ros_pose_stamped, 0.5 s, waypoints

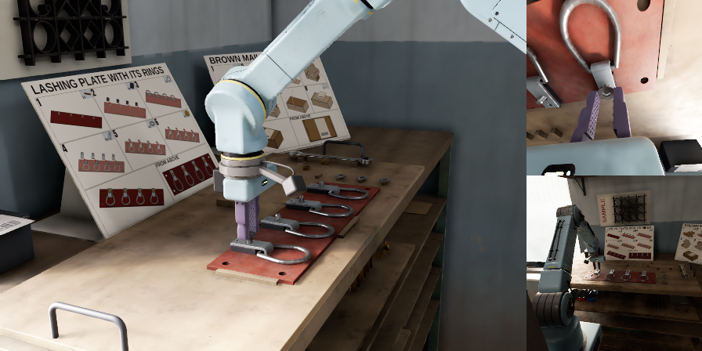R 635 75 875, 0 -1 -100, 0 100 -1, 21. Base. Camera 256 816 1187, 41 -87 -26, -91 -42 -2
pose: {position: {x: 0.6351, y: 0.0753, z: 0.8754}, orientation: {x: -0.001, y: -1.000, z: 0.005, w: 0.000}}
gripper: {position: 0.0211}
base: {forward: 0.0000, left: 0.0000, turn_left: 0.000}

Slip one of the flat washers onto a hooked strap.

pose: {position: {x: 0.6344, y: 0.0748, z: 0.8633}, orientation: {x: -0.001, y: -1.000, z: 0.001, w: 0.001}}
gripper: {position: 0.0002}
base: {forward: -0.0002, left: 0.0000, turn_left: 0.000}
